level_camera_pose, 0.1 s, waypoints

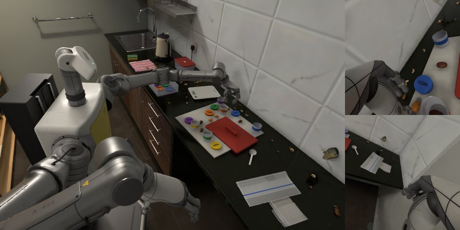R 11 539 297, 0 100 0, 100 0 0, 104, tips 9 -10 133, 25 112 135, 6 113 135, -11 113 131. L 405 780 1167, 0 100 0, -100 0 8, 27, tips 15 -29 134, 26 -72 136, 7 -73 135, -11 -44 71. Base. Camera 855, 2 61 79, 100 -4 0
R503635324500600500600500500104t500500500i500500500m500500500r500500500 L601695542500600500400500508027t500500500i500500500m500500500r500500500 B500500500

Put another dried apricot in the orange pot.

L601697542500600500400500508027i500501500m500501501
